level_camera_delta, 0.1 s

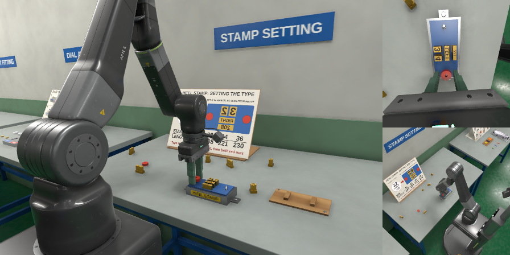R -4 347 734, 0 100 0, -51 0 -86, 34. Base. Camera 392, -1 24 97, 100 5 0

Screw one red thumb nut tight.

R501500500500442500500 B500500500
